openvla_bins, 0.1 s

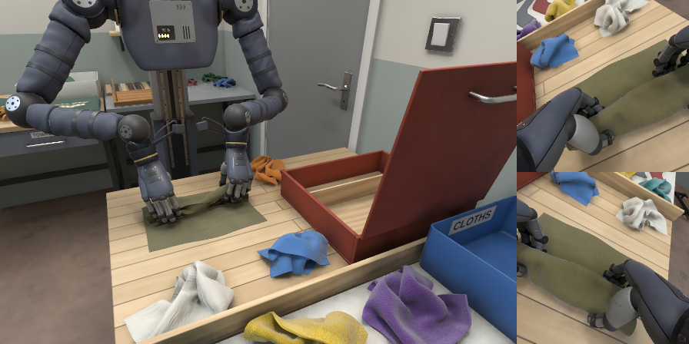R -228 90 850, 10 67 74, 40 65 -64, 61, tips 16 11 125, 21 85 126, 4 89 126, -12 89 121, -27 84 109. L -97 64 905, -34 76 55, -40 -65 65, 19, tips 16 -27 124, 21 -59 124, 4 -62 125, -12 -63 122, -28 -60 109. Base. Camera 1304, 1 -89 -46

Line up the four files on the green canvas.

128 127 127 136 126 132 141 128 129 127 128 127 128 128 127 128 128 127 128 128 127 128 128 127 128 136 126 132 0 128 130 129 128 128 128 128 128 128 128 127 128 128 128 128 128 128 128
